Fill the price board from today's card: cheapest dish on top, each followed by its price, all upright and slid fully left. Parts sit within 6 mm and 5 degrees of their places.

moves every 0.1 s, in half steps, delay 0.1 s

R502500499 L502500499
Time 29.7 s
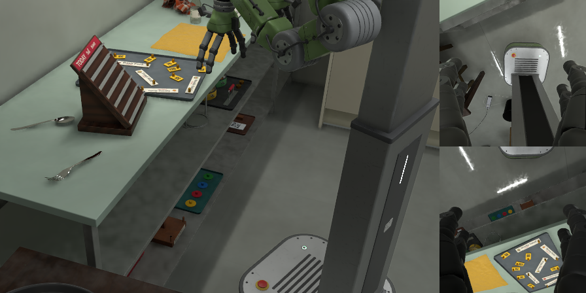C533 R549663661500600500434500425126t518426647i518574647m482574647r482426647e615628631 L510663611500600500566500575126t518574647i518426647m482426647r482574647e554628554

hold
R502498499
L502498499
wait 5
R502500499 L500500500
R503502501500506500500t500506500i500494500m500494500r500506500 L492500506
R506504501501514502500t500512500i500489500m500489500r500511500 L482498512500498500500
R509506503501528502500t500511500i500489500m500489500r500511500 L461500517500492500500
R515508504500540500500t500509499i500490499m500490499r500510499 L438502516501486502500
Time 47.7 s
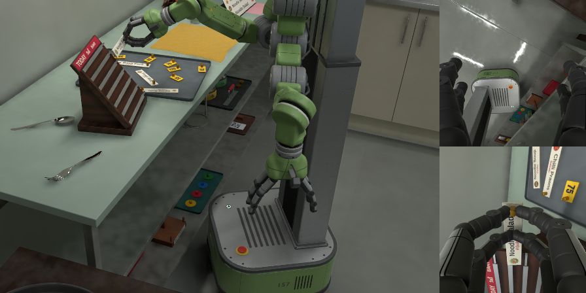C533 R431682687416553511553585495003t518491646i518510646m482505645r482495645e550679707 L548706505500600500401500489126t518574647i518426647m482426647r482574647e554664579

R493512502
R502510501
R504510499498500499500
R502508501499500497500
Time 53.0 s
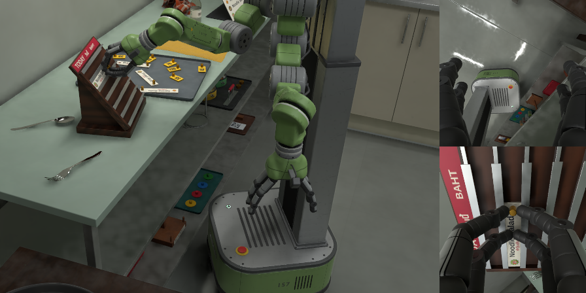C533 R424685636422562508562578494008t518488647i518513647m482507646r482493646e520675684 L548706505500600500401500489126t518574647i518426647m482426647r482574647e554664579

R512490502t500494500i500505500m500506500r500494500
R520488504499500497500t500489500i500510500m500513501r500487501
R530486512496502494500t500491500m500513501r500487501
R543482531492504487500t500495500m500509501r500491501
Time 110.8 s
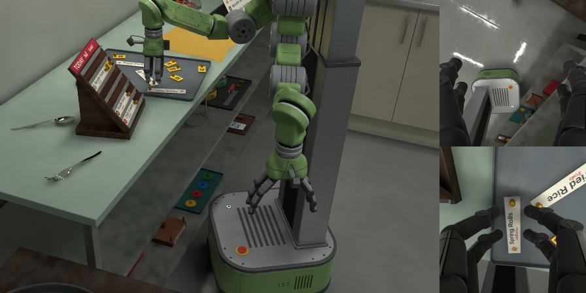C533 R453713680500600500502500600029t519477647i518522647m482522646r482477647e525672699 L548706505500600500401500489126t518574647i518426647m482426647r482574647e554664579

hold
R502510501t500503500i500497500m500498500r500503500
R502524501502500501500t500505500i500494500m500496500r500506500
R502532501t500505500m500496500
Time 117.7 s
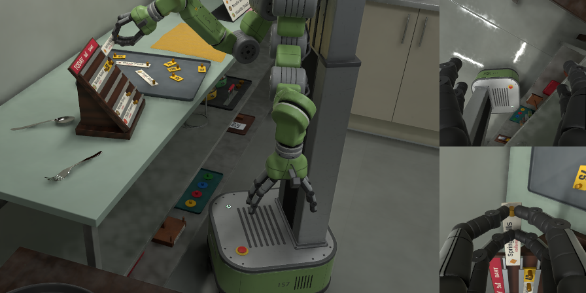C533 R423679681421561508561579494003t519490646i518509647m482507646r482497646e528690698 L548706505500600500401500489126t518574647i518426647m482426647r482574647e554665579

R500498500
Ri501474485
Ri501474485
R502498501i501474486
R501498492i501474486
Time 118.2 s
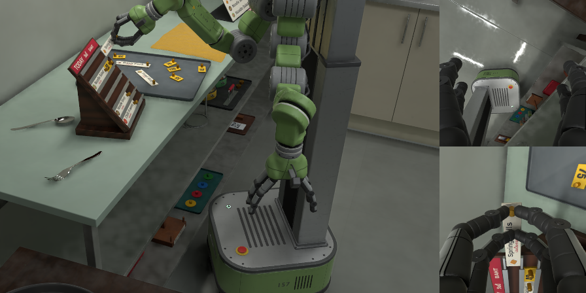C533 R423679681422562508561579493003t519490646i518509647m482507646r482497646e527690698 L548706505500600500401500489126t518574647i518426647m482426647r482574647e554665579

R500500481i501474486
R500500468498498499500i501474486
R497498457496496499500i501474486
R495498437i501474486
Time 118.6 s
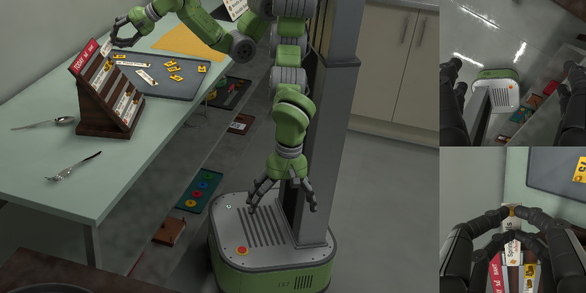C533 R422679675422562507562578493003t519490646i518509647m482507646r482497646e524689696 L548706505500600500401500489126t518574647i518426647m482426647r482574647e554665579

R492498420i501474486
R491498409i501474486
R491500403i501474486
R492498401i501474486
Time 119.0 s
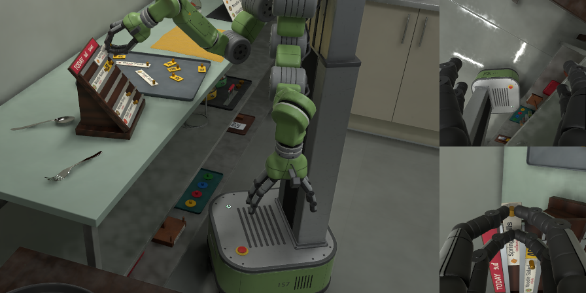C533 R421679660422562506562578493003t519490646i518509647m482507646r482497646e520687690 L548706505500600500401500489126t518574647i518426647m482426647r482574647e554665579

R495498406i501474486
R495498423499498502500i501474486
R497498444i502474486
R500498466i502474486
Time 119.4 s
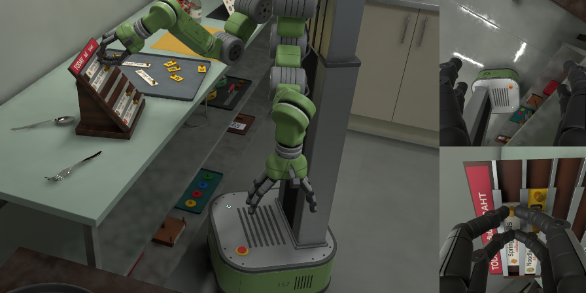C533 R419679639422562506562579494003t519489646i518509647m482507646r482497646e514684679 L548706505500600500401500489126t518574647i518426647m482426647r482574647e554665579

R501498484i502474486
Rt500518491i502474486
R502498501i502474486
Ri502474486
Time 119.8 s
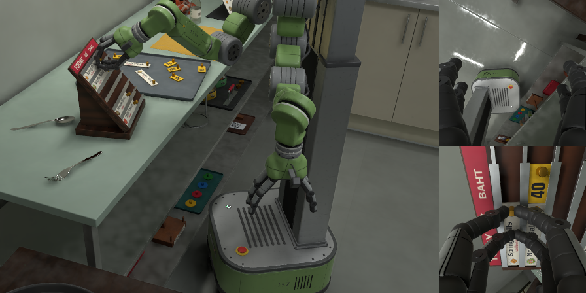C533 R418679634422562505561579494003t519489646i518509647m482507646r482497646e512683677 L548706505500600500401500489126t518574647i518426647m482426647r482574647e554665579

Ri502474486
Rt500513494i501480490m500481490r500519490
R503498503t500505498i500493497m500493497r500507497
R503496503t500499500i500501500m500501500r500499500
R503496503t500499500i500501500m500501500
R506496502t500499500i500501500m500501500r500499500
R510494501t500498500i500502500m500502500r500498500
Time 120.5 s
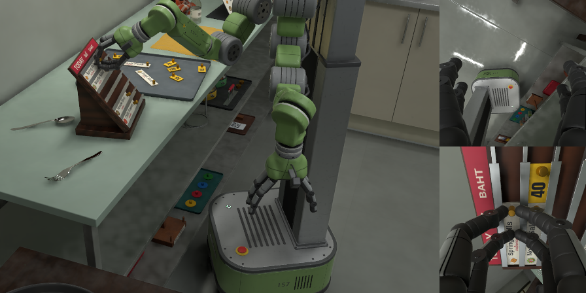C533 R418679634422562505561579494008t519487647i518511647m482509647r482495647e512683677 L548706505500600500401500489126t518574647i518426647m482426647r482574647e554665579

R512488502t500494500i500506500m500506500r500493500
R513482504502496494500t500489500i500511500m500512500r500484500
R513476513505490485500t500492500m500511500r500485500
R516468537512480475500t500497500r500489500
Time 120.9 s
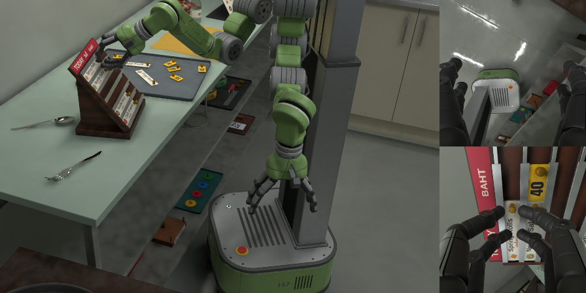C533 R421676634422563505563578495020t519481647i518517647m482515647r482488646e513682676 L548706505500600500401500489126t518574647i518426647m482426647r482574647e554665579

R518464562519468468500
R515474585521462467500
R508490599524462472500
R502504604524464476500
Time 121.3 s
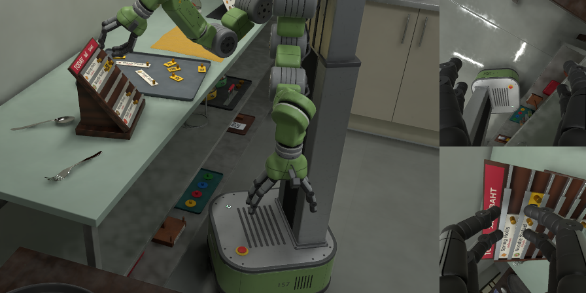C533 R424670645437578498576562519029t519478647i518522647m482522647r482478647e508676680 L548706505500600500401500489126t518574647i518426647m482426647r482574647e554665579

R498514604523466480500
R495522601520466483500
R493526601519466485500
R491530600519466485500
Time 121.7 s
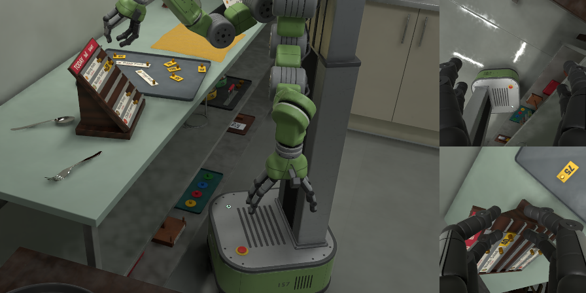C533 R424674668450587497575545548029t519478647i518523647m482522647r482478647e507672690 L548706505500600500401500489126t518574647i518426647m482426647r482574647e554665579

R489534599519466485500
R488538597519466485500
R486540596518464485500
R485540594516464484500
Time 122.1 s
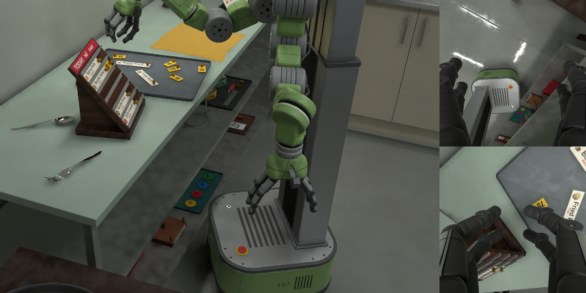C533 R422681689462592498563528572029t519478647i518523647m482522647r482478647e506670698 L548706505500600500401500489126t518574647i518426647m482426647r482574647e554665579

R485544592514464483500
R484544589514464483500
R484546589511464485500
R483548591509464484500
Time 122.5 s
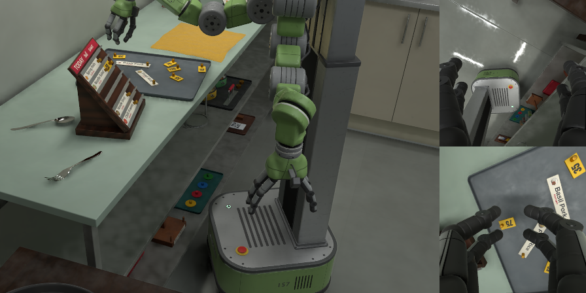C533 R418692711476597499541511591029t519478647i518523647m482522647r482478647e500666707 L548706505500600500401500489126t518574647i518426647m482426647r482574647e554665579

R484550589509462484500
R484550587507462483500
R484550587506464483500
R486548582505466485500
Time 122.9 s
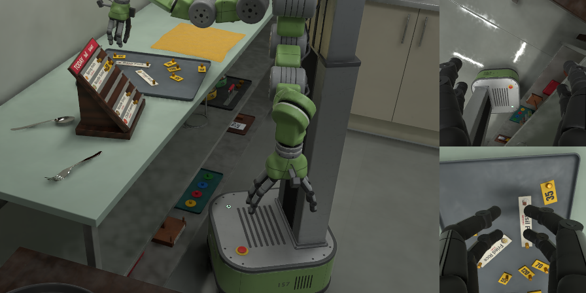C533 R415702729488599499517503598029t519478647i518523647m482522647r482478647e494663712 L548706505500600500401500489126t518574647i518426647m482426647r482574647e554665579

R489544574504468487500
R491532554502476492500
R495518534501484496500
R500506515
